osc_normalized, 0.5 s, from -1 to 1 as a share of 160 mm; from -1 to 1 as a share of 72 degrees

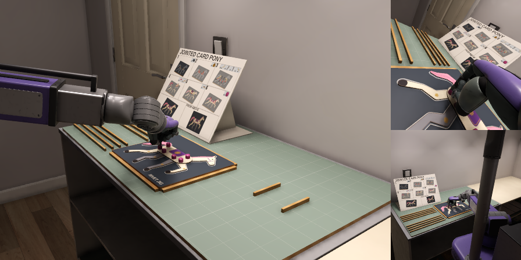R 661 -19 44, 13 32 -94, 62 71 33, 0, tips 21 45 80, 17 52 120, 6 36 88, -9 31 78, -20 32 71. Base. Camera 324 -1017 452, 39 86 -33, 91 -42 0

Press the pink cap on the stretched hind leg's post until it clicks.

[0.137, 0.025, 0.094, 0.000, 0.000, 0.000, 1.00, 0.000, 0.000, 0.000, -0.001, 0.000, -0.004, 0.000, 0.000, 0.000, 0.000, 0.000, 0.000, 0.000, 0.000, 0.000, 0.000, 0.000, 0.000]
